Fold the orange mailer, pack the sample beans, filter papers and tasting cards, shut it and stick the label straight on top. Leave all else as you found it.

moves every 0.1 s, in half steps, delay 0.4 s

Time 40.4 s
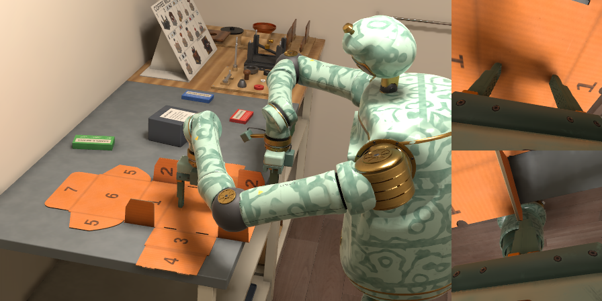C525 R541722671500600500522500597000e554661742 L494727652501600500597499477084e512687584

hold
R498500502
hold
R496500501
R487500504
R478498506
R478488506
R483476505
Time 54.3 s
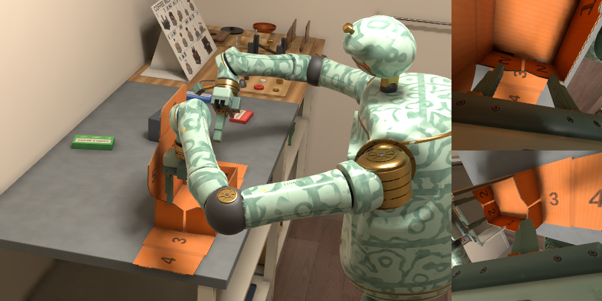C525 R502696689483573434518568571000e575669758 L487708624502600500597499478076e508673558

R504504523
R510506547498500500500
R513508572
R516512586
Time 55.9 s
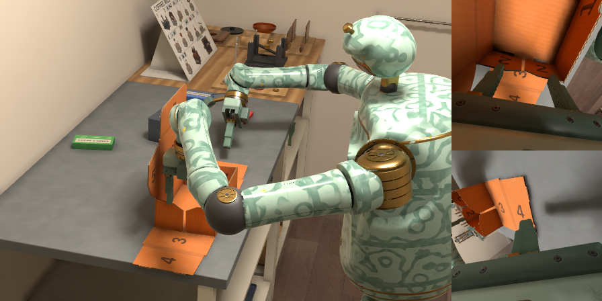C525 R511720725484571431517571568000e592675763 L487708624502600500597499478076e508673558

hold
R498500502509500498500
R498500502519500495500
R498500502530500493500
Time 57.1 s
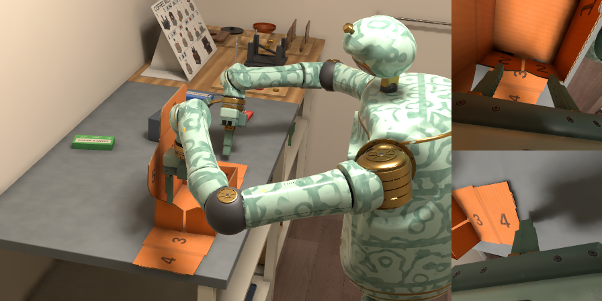C525 R510722725492593465523536591000e585671762 L487708624502600500597499478076e508673558

R498518502530498491500
R498522502519500495500
R498522500
hold
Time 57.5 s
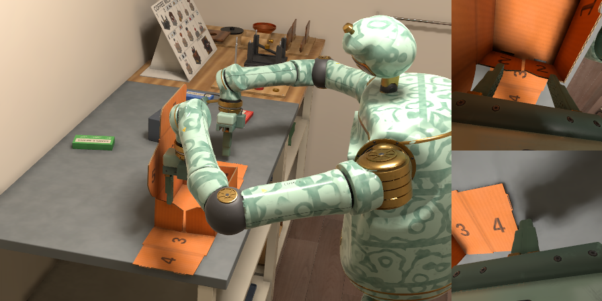C525 R510723725498600491524509597000e578668759 L487708624502600500597499478076e508673558

R500506500
hold
hold
R493504480
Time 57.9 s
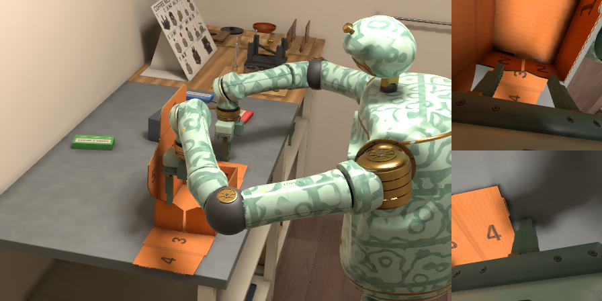C525 R510726726500600500525500597000e575669758 L487708624501600500597499478076e508673558

R491502464
R490502468
R494500487
hold
hold
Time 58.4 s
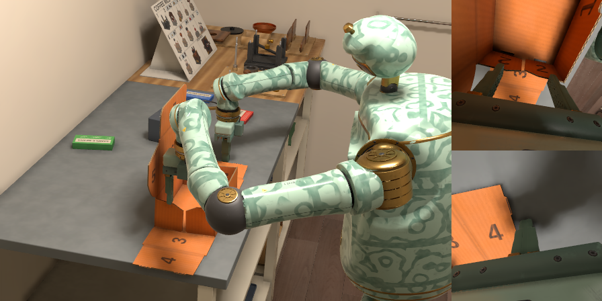C525 R510726722500600500525500597000e573669757 L487708624502600500597499478076e508673558

R496496489
R496494489
R496490489
R496486487
R494482487483500503500
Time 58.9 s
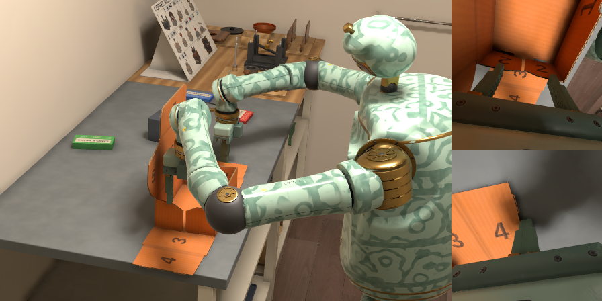C525 R510726722500600501525499597000e573669757 L487708624501600500597499478076e508673558

R494476487470498507500 L498522500
R496472487464498507500
R495466485466500508500
R495460483468500508500
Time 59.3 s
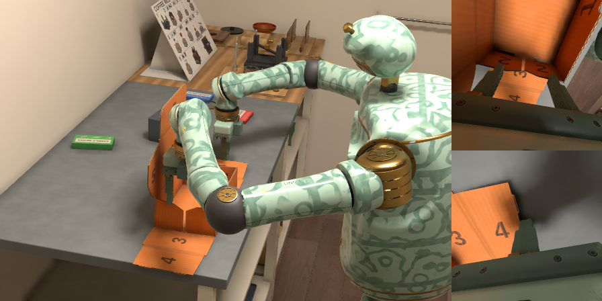C525 R509723721500600500525500597000e573668757 L487708624501600500597499478076e508673558

R493456480470500507500
R493450474473500505500
R491446470477500506500
R490448468485500503500
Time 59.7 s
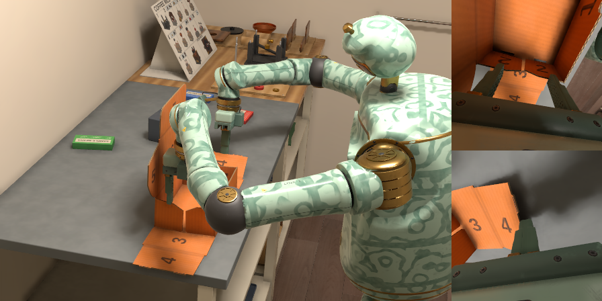C525 R509717720495597478524523594000e579668760 L487708624501600500597499478076e508673558

R488452465491500502500
R487458461
R486464457
R485472452494500501500
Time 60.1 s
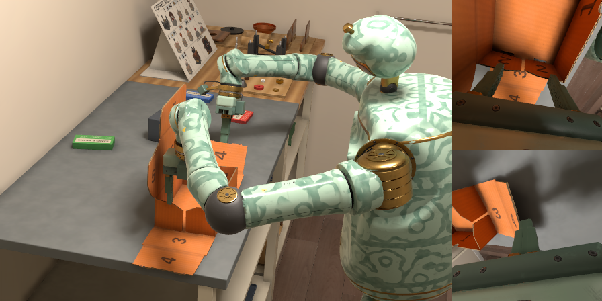C525 R508706715491592461523540589000e580666761 L487708624502600500597498478077e508673558

R483476448487500504500
R484488444477500506500
R483500440468500508500
R482508442462500509500
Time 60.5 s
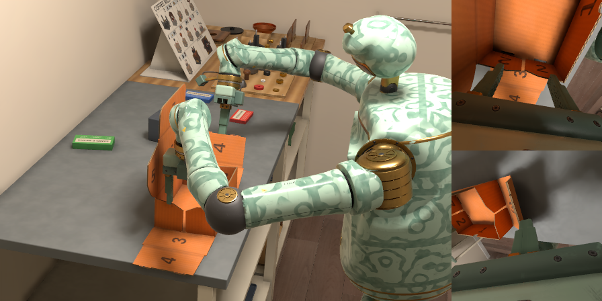C525 R505697705490590458522544587000e575663758 L487708624501600500597499478077e508673558

R485510450464500507500
R491508470477500506500
R496504489
hold
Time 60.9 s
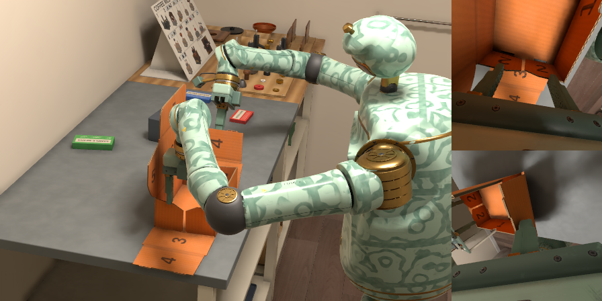C525 R503695694486581443520559579000e574668757 L487708624501600500597499478076e508673558

hold
hold
hold
hold
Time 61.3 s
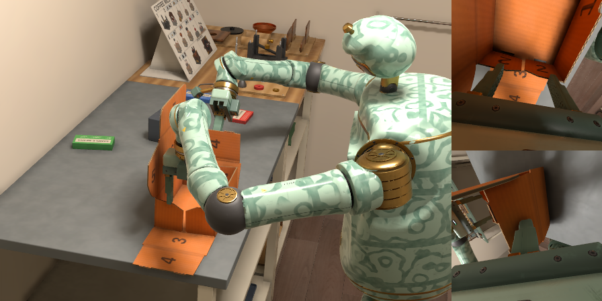C525 R501696689483572432517570570000e574671757 L487708624501600500597499478076e508673558

R498504498
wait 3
R492518478498500500540
R485534459496500499540
R484540446498498500540
R485532448500500500528
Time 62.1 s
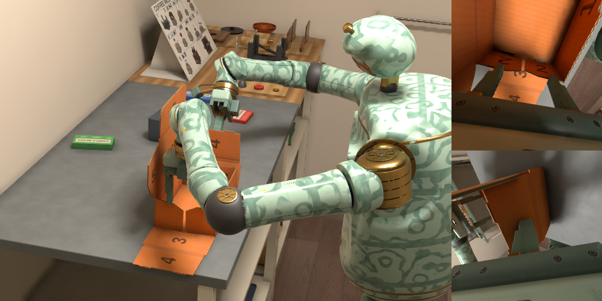C525 R502696689483572432517570570000e575672757 L487708624501600500597499478076e508673558

R490536457500500500500
R490538466502500502500
R490536478511500506500
R492530490521500508500
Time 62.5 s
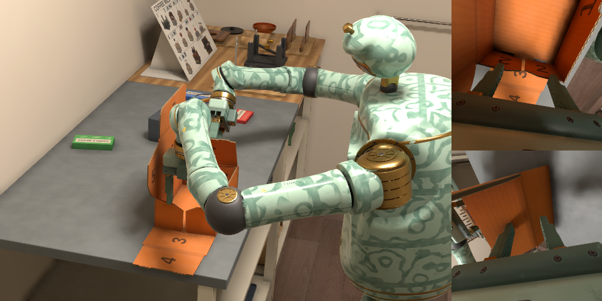C525 R499702681484571431517571569057e570676753 L487708624501600500597499478077e508673558

R491524492525500509500
R491520494523500506500
R491516494522502504500
R489518494522502504500
